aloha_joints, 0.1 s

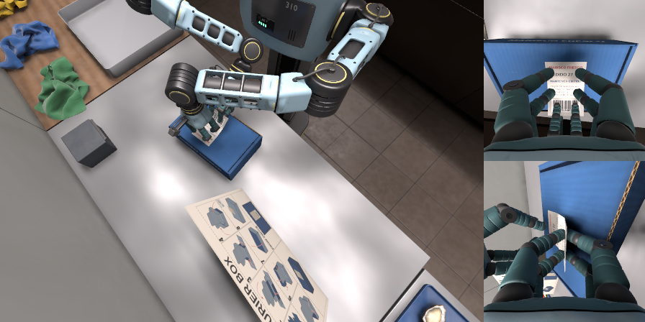R joints 108 15 -111 131 -130 94 122, 429 -28 932, 77 -8 -63, -63 0 -78, 0, tips 19 -4 130, 19 7 130, -19 5 130, -19 -6 130. L joints 102 5 -96 70 -78 90 -31, 499 -31 948, 0 1 -100, -10 -100 -1, 29, tips 18 23 131, 19 -22 131, -19 -22 131, -19 23 131. Torso joints 628. Base. Camera 680 253 1577, -24 -19 -95, -55 83 -2
[1.772, 0.084, -1.675, 1.222, -1.357, 1.563, -0.540, 0.26, 0.018, 0.023, 0.131, 0.019, -0.022, 0.131, -0.019, -0.022, 0.131, -0.019, 0.023, 0.131, 1.892, 0.260, -1.940, 2.279, -2.277, 1.647, 2.122, 0.00, 0.019, -0.004, 0.130, 0.019, 0.007, 0.130, -0.019, 0.005, 0.130, -0.019, -0.006, 0.130, 0.628, 0.000, 0.000, 0.000]

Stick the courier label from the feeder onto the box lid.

[1.740, 0.073, -1.694, 1.226, -1.379, 1.526, -0.528, 0.27, 0.018, 0.023, 0.131, 0.019, -0.023, 0.131, -0.019, -0.023, 0.131, -0.019, 0.023, 0.131, 1.887, 0.280, -1.930, 2.267, -2.254, 1.619, 2.094, 0.00, 0.019, 0.011, 0.122, 0.019, -0.013, 0.118, -0.019, -0.016, 0.117, -0.019, 0.014, 0.119, 0.628, 0.000, 0.000, 0.000]
